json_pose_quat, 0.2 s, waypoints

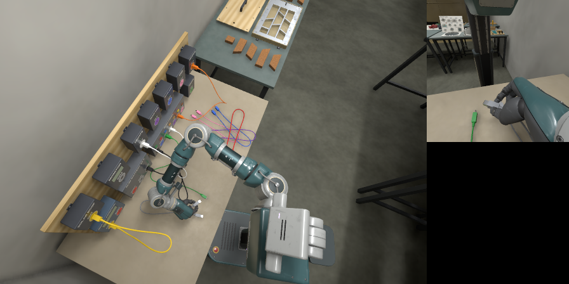R 336 -101 112, -39 -41 -82, -71 70 0, 1, tips 17 36 124, 16 58 125, 7 45 63, -10 43 56, -22 42 51. Base. Camera 318 34 1211, -2 -40 -91, -98 -16 9
{"arm": {"position": [0.336, -0.101, 0.112], "rotation": [0.273, 0.369, -0.881, 0.117], "gripper": 0.001, "thumb": [0.017, 0.036, 0.124], "index": [0.016, 0.058, 0.125], "middle": [0.007, 0.045, 0.063], "ring": [-0.010, 0.043, 0.056], "little": [-0.022, 0.042, 0.051]}, "base": [0.000, 0.000, 0.000]}

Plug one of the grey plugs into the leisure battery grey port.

{"arm": {"position": [0.341, -0.098, 0.130], "rotation": [0.246, 0.495, -0.819, 0.151], "gripper": 0.000, "thumb": [0.022, 0.070, 0.107], "index": [0.022, 0.025, 0.107], "little": [-0.021, 0.041, 0.052]}}
